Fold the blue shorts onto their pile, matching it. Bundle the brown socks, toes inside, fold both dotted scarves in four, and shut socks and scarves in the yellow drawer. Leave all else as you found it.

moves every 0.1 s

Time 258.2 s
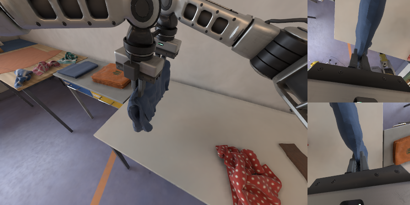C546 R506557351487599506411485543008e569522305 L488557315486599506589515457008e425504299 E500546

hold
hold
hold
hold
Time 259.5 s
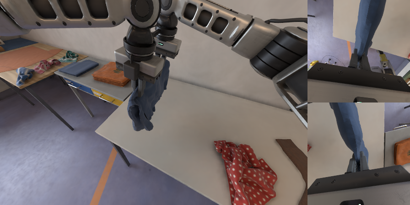C546 R506557351487599506411485543008e568522307 L488557315486599506589515457008e425504301 E500546

B461500500
B474500500
B491500501
L500501504 B501500506
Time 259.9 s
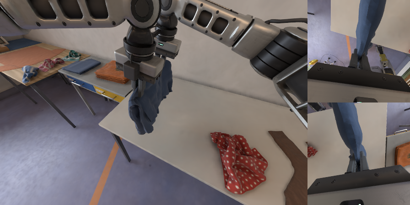C546 R506557351487599507411485543008e569522305 L488557315486599507589515457008e425504299 E500546

B502500514
B501500522
B500500530
R499499500 B500500538
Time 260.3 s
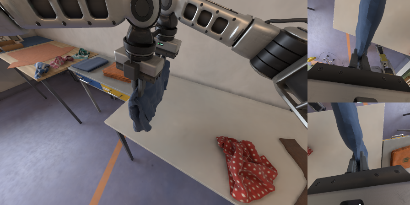C546 R506557351487599506411485543008e570522304 L488557315486599506589515457008e426504300 E500546

R499500501 L499500501 B500500545
B500500552
L499500499500499500500 B499500558
B499500564
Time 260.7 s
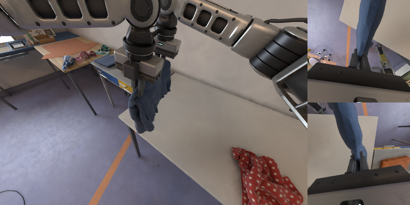C546 R505557351487599506411485543008e570522304 L488557315486599506589515458008e427504301 E500546

B500500569
R499500500501499500500 B500500573
B500500576
L499499499 B500500579
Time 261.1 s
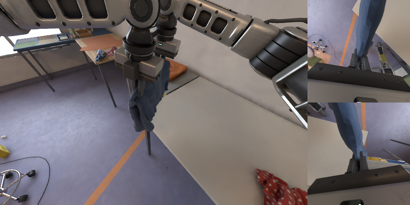C546 R505557351487599507411485542008e571522303 L488557315486599506589515458008e427504301 E500546

B500500582
R500499500 B500500583
B500500583
B500500583
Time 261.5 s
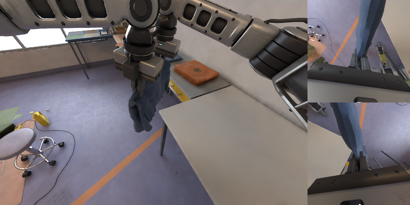C546 R505557351487599507411485542008e571522303 L488557315486599506589515458008e427504301 E500546

B500500582
B500500580
B500500576
B500500573
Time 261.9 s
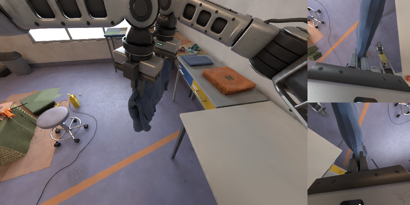C546 R505557351487599507411485542008e571522303 L488557315486599506589515458008e427504301 E500546

B500500569
B500500564
B500500558
L501499500 B500500551
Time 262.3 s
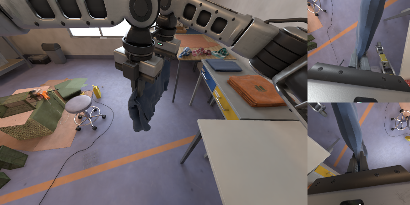C546 R505557351487599507411485542008e568522305 L488557315486599506589515458008e425504299 E500546

B500500545
B500500538
R501500500 B500500530
L501500500 B500500522
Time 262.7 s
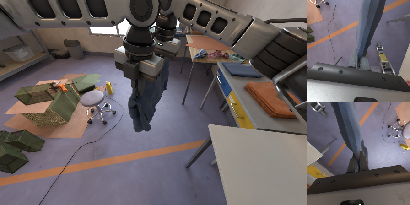C546 R505557351487599507411485542007e569522305 L488557315486599506589515458008e425504299 E500546

R502499500 B500500514
R502499500
B504500500
B511500498
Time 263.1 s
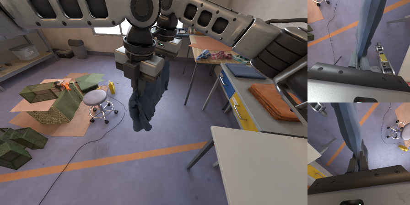C546 R506557351487599507411485542007e569522305 L488557315486599507589515458008e425504299 E500546

B519500496
B527500495
B535500493
B542499492
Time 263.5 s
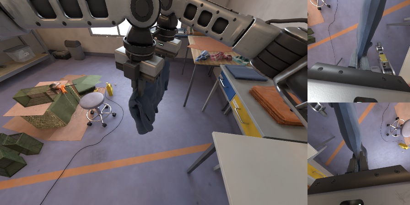C546 R506557351487599507411485542007e569522306 L488557315486599507589515458008e425504299 E500546

B548499491
B554500490
B559500488
L500500500 B563499487
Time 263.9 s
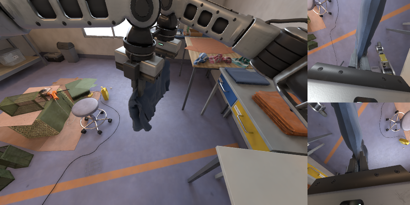C546 R506557351487599507411485542007e569522302 L488557315486599506589515458008e425504295 E500546

B567499487
B569499486
B570499486
R500500500500500500500 B571499486
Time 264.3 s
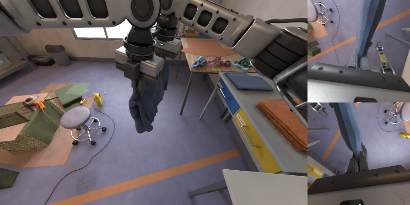C546 R506557351487599507411485542007e568522302 L488557315486599506589515458008e425504295 E500546

B571499486
B569499486
R500499500 B567499487
B563499487
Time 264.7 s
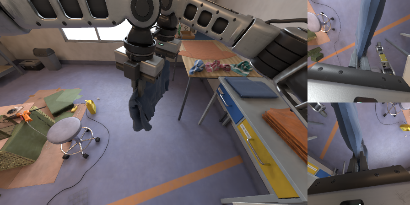C546 R506557351487599507411485543007e568522302 L488557315486599506589515458008e425504295 E500546

B559500488
B554500489
B549500491
B542499492
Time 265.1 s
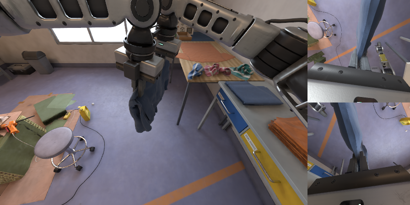C546 R506557351487599507411485542007e568522303 L488557315486599506589515458008e425504296 E500546

B535499493
B527500494
B520500496
R500499499500500500500 B512500498
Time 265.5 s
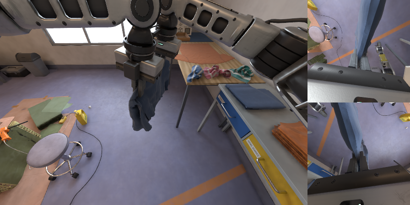C546 R506557351487599507411485542007e569522304 L488557315486599506589515458008e425504298 E500546

B505500499
B504500496
B510500489
R500500501 B518500482
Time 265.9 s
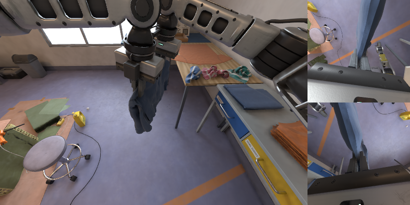C546 R506557351487599507411485542007e569522306 L488557315486599507589515458008e425504300 E500546

B526500476
R501500501 L501500501500501500500 B532499470
B538499463
B544498457
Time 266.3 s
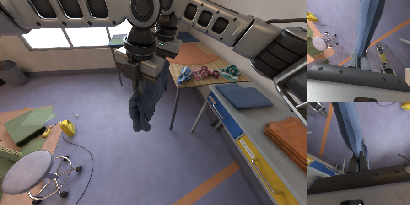C546 R506557351487599507411485542007e568522304 L489557315486599507589515457008e424504296 E500546

B550498452
R501501501 B554497448
B558497444
L501500500 B562497440
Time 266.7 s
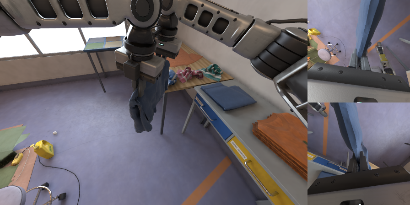C546 R506557351487599507411485542007e567522304 L489557315486599507589515457008e423504294 E500546

B566496436
R501500501 B569496433
B571495432
R501499500500501500500 B572495431
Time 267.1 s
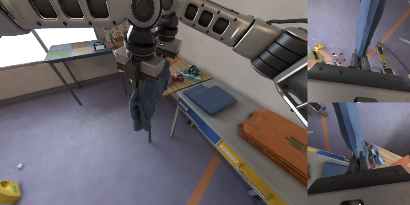C546 R506557351487599507411485542007e567522303 L489557315486599507589515457008e423504293 E500546

B572495430
B572495429
B572495430
B571496431
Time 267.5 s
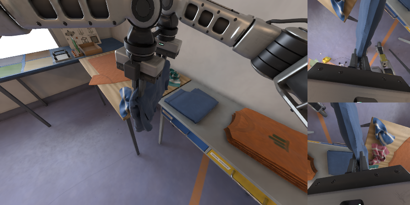C546 R506557351487599507411485543007e567522303 L489557315486599507589515457008e423504293 E500546

B569496433
B566496436
B563496439
B559497442
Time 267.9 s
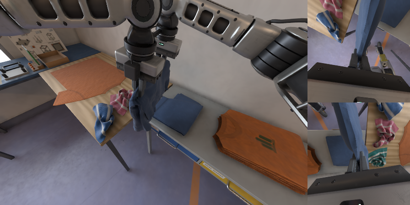C546 R506557351487599507411485543007e567522303 L489557315486599507589515457008e423504294 E500546

B554497447
B550498452
R500499499 B545498457
B539499462
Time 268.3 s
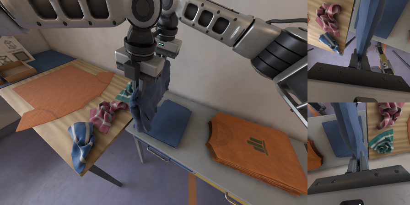C546 R506557351487599507411485543007e569522305 L489557315486599507589515457008e425504299 E500546

B532499468
B526499474
R499499499 L499499499 B519500481
B512500488
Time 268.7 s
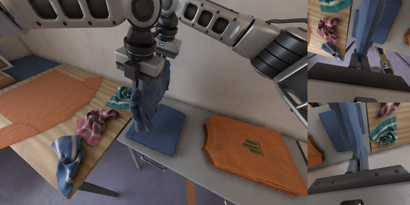C546 R506557351487599507411485543007e568522305 L489557315486599506589515457008e425504298 E500546

R498499499 B506500495
L499499498
hold
hold
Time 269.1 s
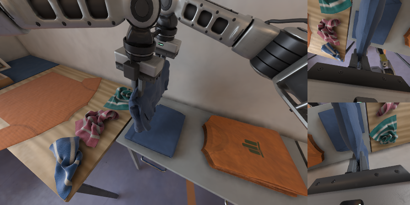C546 R506557351487599507411485543007e569522305 L488557315486599507589515457008e425504299 E500546

hold
hold
hold
hold
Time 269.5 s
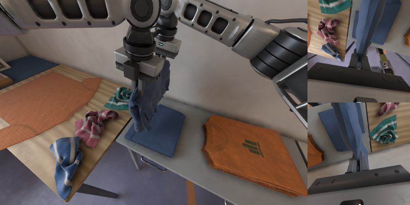C546 R506557351487599507411485543007e569522305 L488557315486599507589515457008e425504299 E500546

hold
hold
hold
hold
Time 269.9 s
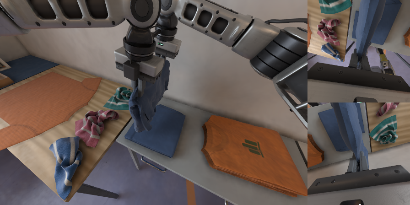C546 R506557351487599507411485543007e569522305 L488557315486599507589515457008e425504299 E500546

hold
hold
hold
hold
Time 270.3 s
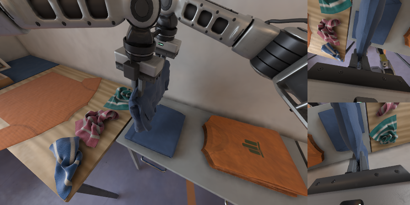C546 R506557351487599507411485543007e569522305 L488557315486599507589515457008e425504299 E500546

hold
hold
hold
hold
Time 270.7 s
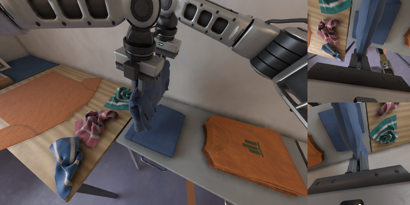C546 R506557351487599507411485543007e569522305 L488557315486599507589515457008e425504299 E500546

hold
hold
hold
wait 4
R495500502501500501500 L495500502500500501500
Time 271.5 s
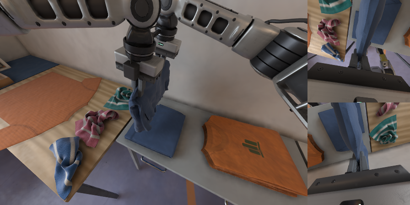C546 R505557351487599507411485542007e569522305 L488557315486599507589515457008e425504299 E500546

R490500505501500503500 L490500505501500503500
R483501508502500505500 L483501508502500504500
R478502511503501506500 L478503511503499506500
R476504512503501507500 L476505511504499507500
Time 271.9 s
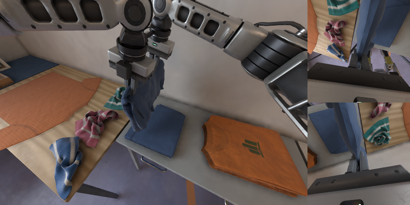C546 R498558355480597510412477542007e564523306 L480558319479597510588523458008e422504298 E500546

R476506512503500508500 L476507512504500507500
R477510511503500507500 L477510511503500506500
R479513510503500505500 L479513510502500505500
R483515508502500503500 L483516508501500504500
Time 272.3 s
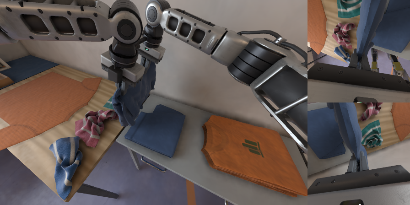C546 R488563359471595513414468540007e558527307 L471563323471595514586532460008e418506297 E500546

R487516506501500503500 L488516505501500503500
R492513505 L492513503
R495509503501501502500 L495509503501500501500
L497505501
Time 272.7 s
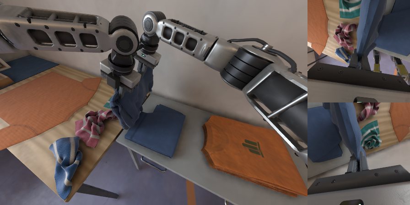C546 R485568361469594515415466540007e555530307 L468568325469594515585534460008e416509297 E500546

R500501500
R500500500500500500500
hold
hold
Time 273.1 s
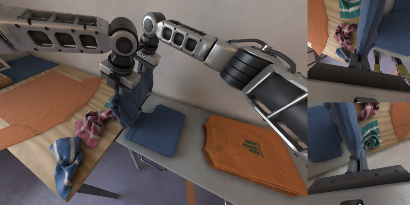C546 R485569361469594515415466540007e555530307 L468568325469594515585534460008e416509297 E500546

hold
R502502499 L502503499
R503506498500500501500 L503507499500500501500e505499502
R506512498500500502500 L506512497
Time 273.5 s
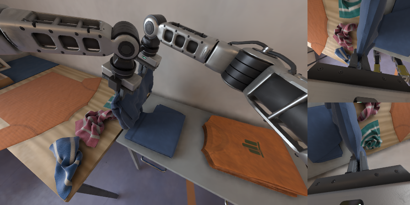C546 R486570361468594515415465540007e557531307 L468571325468594515585535460008e417509298 E500546

R508516497501500502500 L508515496501500501500
R510519495e518509499 L509519495501500502500
R510520494501500502500 L510519495
R511519495 L512519494500500502500
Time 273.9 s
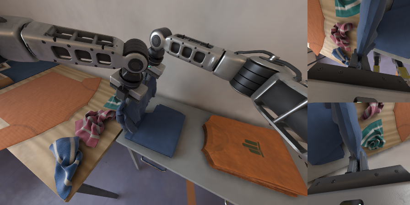C546 R490578359466593516416463539007e564535306 L473578323466593516584537460008e421512300 E500546

R512519494501500502500 L513519494501500502500
R513518494501500502500 L513519494
R514517493500501502500 L513517493501500501500
R514516493501501502500 L514517493501500502500
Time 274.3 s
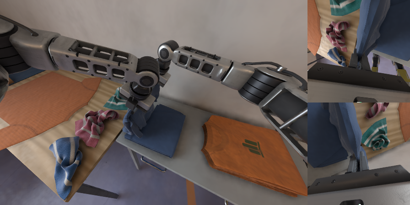C546 R495586356464592517417460540007e572541304 L478586320464592517583540461008e428516303 E500546

R515516493501500502500 L515516493
R516516492 L516516492500500501500
R516515492500500502500 L516515492501500501500e522506504
R516515492501500502500 L517515492501500502500
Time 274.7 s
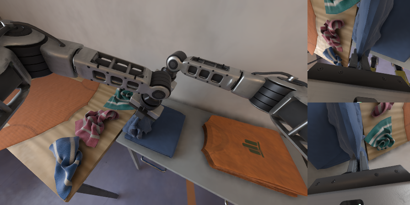C546 R501592353462591517418458539007e581546301 L484593317462591518582542461008e437520305 E500546

R517515492501500502500 L517514492
R517515492 L517515491500500501500
R516515492500500502500 L516515492501500501500
R516515492 L516515492501500501500
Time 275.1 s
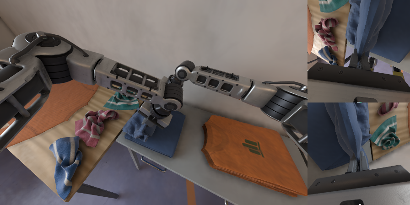C546 R509600349460590518419456539007e589550297 L492600313460590519581544462008e446524307 E500546

R517515492501500501500 L516515492500500501500
R517515492501500501500 L517515491500500501500
R516515492 L517514491
R515512493500500501500 L515512493501500501500
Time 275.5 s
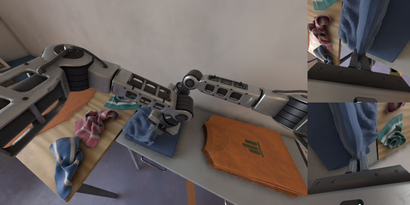C546 R516606346459589519419455538007e595553292 L500606309459589519581545462008e455530306 E500546

R512510494 L512511494
R509507496 L509508496
R506505497500500501500 L506505497
R503503498
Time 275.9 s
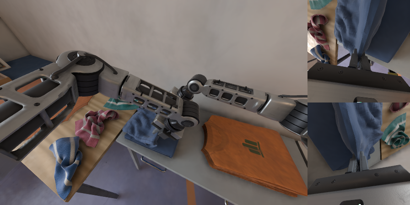C546 R520609344458589519420454538007e599554289 L503609308458589520580546462008e460533305 E500546

hold
L500500500
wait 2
R501501499 L502501498
R503503498 L503503497
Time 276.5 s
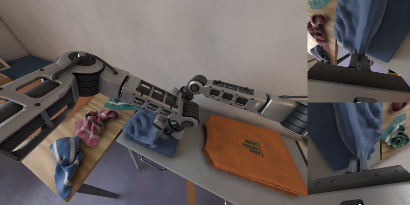C546 R520610344458589519420454538007e600554288 L504609308458589520580546462008e460533305 E500546

R507506495501501501500 L506506495500500501500
R509508494e509499493 L508508494
R510509492 L510509492
R511508493500500501500 L511509492501500501500
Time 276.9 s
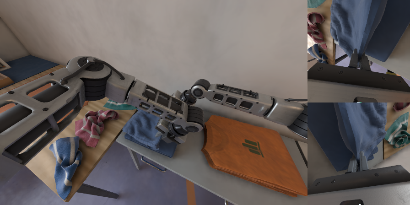C546 R524613341458588520420453538007e603554285 L507613305458588520580547462008e464536304 E500546

R511510492 L511510492
R512510492500500501500 L512510492
R512510492 L512509492
R511509492 L512509492
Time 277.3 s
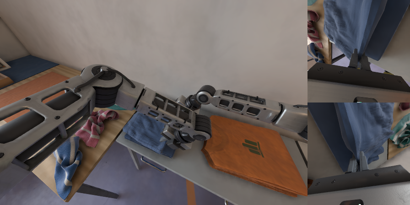C546 R529617338457588520421452538007e607556281 L512617302457588520580548463008e471540302 E500546

R510508493 L511508493
R509506494 L509507494
R507504496 L507504496
R505503497 L505503497
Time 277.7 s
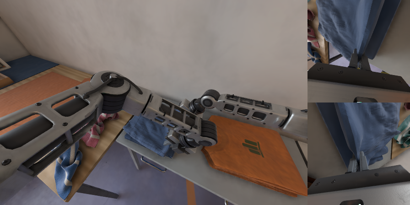C546 R533620335457588520421452538007e610556278 L516620300457588520580548463008e475542300 E500546

Le505499498
hold
L500500500500500500500
hold
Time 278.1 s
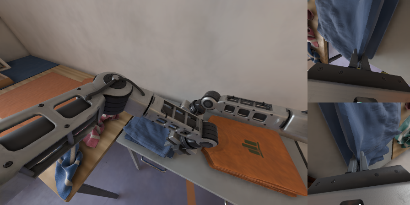C546 R533621335457588520421452538007e610556277 L516621299457588521580548463008e476543299 E500546

hold
R500500500
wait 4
R501500500500499500500 L501499499
R501500500500499499500 L503500498499499499500
